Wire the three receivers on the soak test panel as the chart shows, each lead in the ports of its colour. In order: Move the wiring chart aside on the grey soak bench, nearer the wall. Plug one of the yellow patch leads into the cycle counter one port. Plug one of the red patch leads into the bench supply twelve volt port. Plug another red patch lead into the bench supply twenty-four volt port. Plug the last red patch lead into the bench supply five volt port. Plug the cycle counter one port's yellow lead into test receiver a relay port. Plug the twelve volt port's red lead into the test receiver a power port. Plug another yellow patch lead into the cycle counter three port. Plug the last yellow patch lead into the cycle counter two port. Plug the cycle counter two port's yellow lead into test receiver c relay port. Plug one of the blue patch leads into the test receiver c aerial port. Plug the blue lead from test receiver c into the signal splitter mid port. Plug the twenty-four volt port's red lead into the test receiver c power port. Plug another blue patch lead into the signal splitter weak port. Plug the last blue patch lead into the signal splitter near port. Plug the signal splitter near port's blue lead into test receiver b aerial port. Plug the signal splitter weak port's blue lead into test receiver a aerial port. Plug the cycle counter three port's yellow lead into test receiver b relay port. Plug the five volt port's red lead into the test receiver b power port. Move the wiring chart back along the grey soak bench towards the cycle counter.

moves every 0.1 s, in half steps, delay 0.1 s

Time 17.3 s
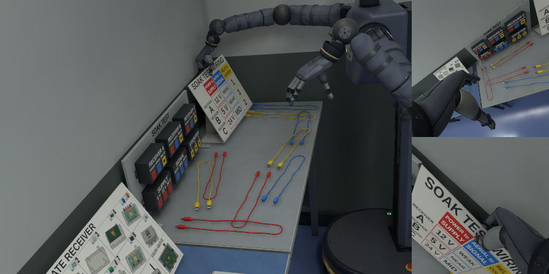C525 R479666784516599497403517519000t514537624i517550625m504550623r487547622l472549610e572615802 L560634589500600500599500489096t515512623i521394624m504394625r487393622l472396602e634642563

R571468472
R580470467t502522491i502483493
R576472467
R548472479i500483493m500497499r501496498
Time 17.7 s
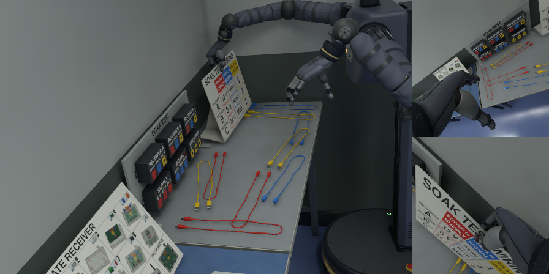C525 R494661778515599497403515519000t516538624i522551626m504550623r487548622l472549610e581612812 L560634590500600500599500489096t515512623i521394624m504394625r487393622l472396602e634642563

R515468494500498498500i496488495
R491466507498486498500i496491496r502493496l501498499
R482468517500476500500
R482480519500476500500i497488495r501496498
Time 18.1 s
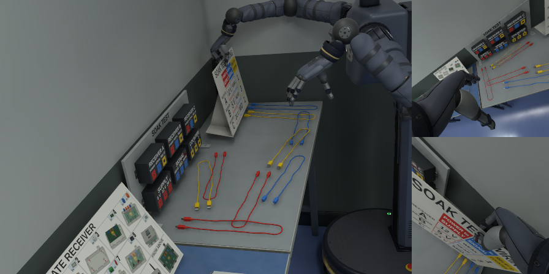C525 R497655778516599498402516513000t516537624i523549625m504549623r487547621l473549609e584610815 L560634589500600500599500489096t515512623i521394624m504394625r487393622l472396602e634642563

R486492516500482500500
R491498509
hold
R500498498
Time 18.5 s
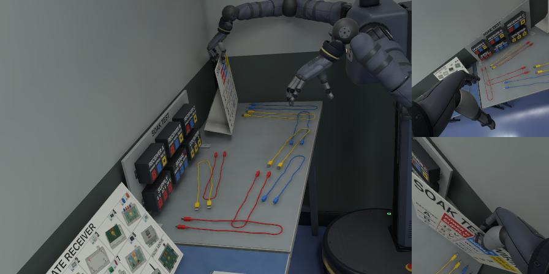C525 R494653781516599500401516502000t516537624i521549625m504549623r487547622l473548609e583610814 L560634590500600500599500489096t515512623i521394624m504394625r487393622l472396602e634642563

R502498500500500500500
R502500500
R499508504500502500500
R495518509500504500500
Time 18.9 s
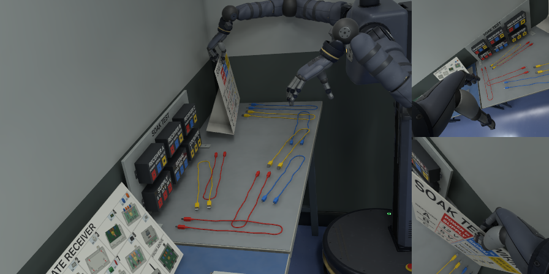C525 R494654781516599500401516502000t516537624i521549625m504549623r487547621l473548609e583610814 L560634590500600500599500489096t515512623i521394624m504394625r487393622l472396602e634642563

R495532509500506500500
R497540508500506500500
R499534506500504500500
R496522503e498504498
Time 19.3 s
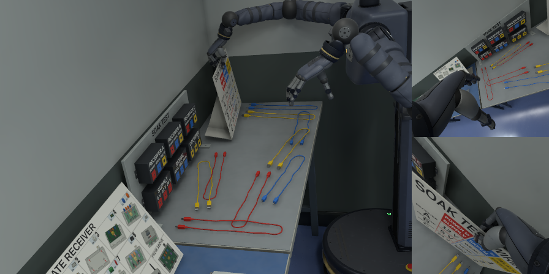C525 R493661783516599499402516506000t516537624i521549625m504549623r487547621l473548609e583613815 L560634589500600500599500489096t515512623i521394624m504394625r487393622l472396602e634642563

R482512503e486498488
R466510505t500524490m501497498
R449512509
R443516510
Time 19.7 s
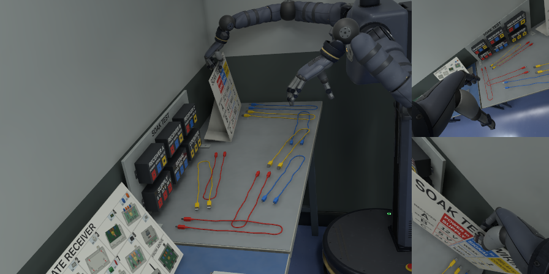C525 R488664784516599499402516507000t515537624i521549625m504549623r487547621l473548609e581613812 L560634589500600500599500489096t515512623i521394624m504394625r487393622l472396602e634642563

R449518509
R463516507
R476512503
R488508502
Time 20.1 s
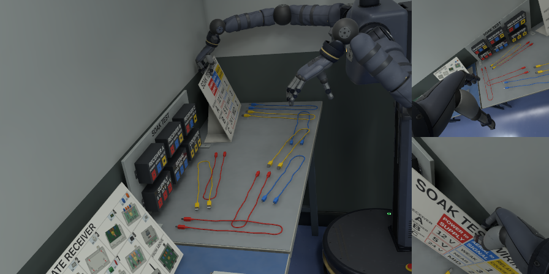C525 R478667786517599499402517507000t515536624i521550625m505549623r487547622l473548609e573616804 L560634589500600500599500489096t515512623i521394624m504394625r487393622l472396602e634642563

R494506501
R498504500
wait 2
R500504500t500512496i500494498m500499499r500499499
Rt499500500i500501500m500499500r500499500
Rt500499500i500502500m500502500r500501500l500502500
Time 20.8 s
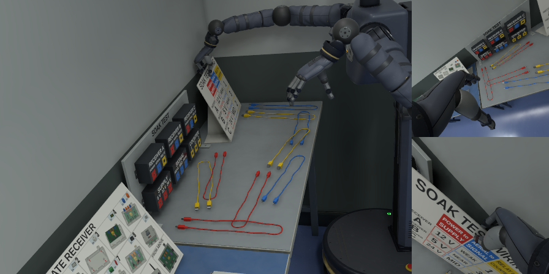C525 R477668786516599499402516507000t515536624i521550625m504549623r487547622l473548609e571616801 L560634589500600500599500489096t515512623i521394624m504394625r487393622l472396602e634642563

Rt500498500i500503501m500503500r500503500
Rt500498499i500507501m500505500r500505500l499505500
Rt500494499i500515501m500509501r500514501l499512500
Rt500490500i500516500m500512502r500517501l499517501
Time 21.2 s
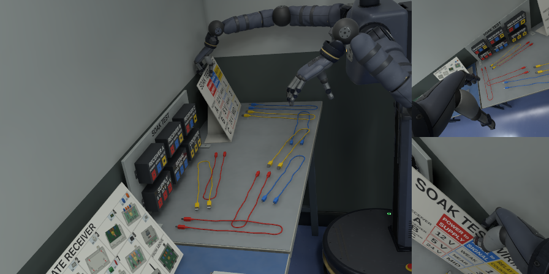C525 R477668786516599499402516507006t515532624i521553626m504553623r487551622l472552609e572616802 L560634589500600500599500489096t515512623i521394624m504394625r487393622l472396602e634642563

Rt500493500i500513500m500511502r500513500l500513500
Rt500499500i500505499l500508500
Rl501503500
hold
